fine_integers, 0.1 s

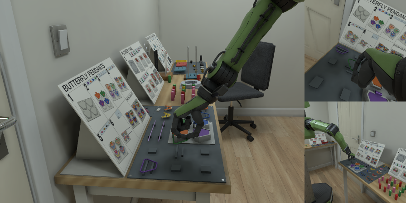R 363 -449 47, 5 19 -98, 96 -26 0, 0, tips 18 38 107, 21 52 109, 7 45 62, -10 43 56. Base. Camera 497 256 421, -5 -94 -32, -100 7 -6
36303,-44943,4720,-23952,-18284,-2320,0,1816,3845,10670,2061,5236,10857,660,4484,6242,-989,4287,5570,0,0,0

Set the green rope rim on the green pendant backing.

36249,-45159,4701,-23949,-18281,-2307,33,1824,4503,10334,2068,4662,10497,660,4486,6233,-987,4290,5562,-2,0,-6
